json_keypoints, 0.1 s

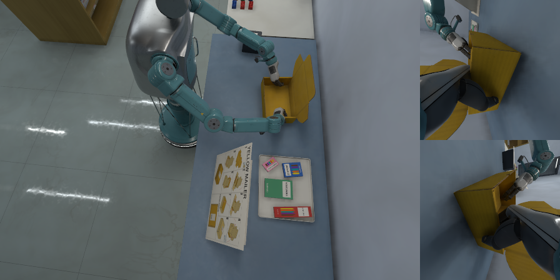R 679 -212 827, 61 7 -79, -11 99 0, 5, tips 16 39 124, 21 59 125, 4 58 125. L 652 33 826, 62 7 -78, -11 99 0, 5, tips 15 -36 124, 21 -55 125, 4 -56 125. Base. Camera 371 -786 1920, -7 35 -93, 99 13 -3
{"right": {"points": [605.2, -220.3, 921.2, 679.9, -224.4, 826.6, 677.2, -199.7, 826.6], "thumb": [15.5, 38.7, 123.7], "index": [20.8, 58.7, 124.8], "middle": [4.2, 58.5, 125.1]}, "left": {"points": [577.7, 24.3, 920.4, 650.2, 45.2, 826.2, 653.0, 20.8, 826.2], "thumb": [15.1, -36.2, 123.7], "index": [20.5, -55.0, 125.0], "middle": [3.6, -56.5, 125.2]}, "base": [0.0, 0.0, 0.000]}

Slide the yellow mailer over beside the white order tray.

{"right": {"points": [607.3, -220.9, 906.2, 681.8, -222.7, 811.6, 679.6, -202.9, 811.6], "thumb": [16.6, 51.6, 119.1], "index": [20.9, 51.2, 122.0], "middle": [4.3, 54.4, 123.5]}, "left": {"points": [579.8, 23.6, 905.4, 652.6, 42.2, 811.2, 654.8, 22.3, 811.2], "thumb": [17.8, -51.1, 118.7], "index": [19.8, -45.4, 121.7], "middle": [4.0, -51.0, 122.7]}, "base": [-0.1, 0.0, 0.000]}
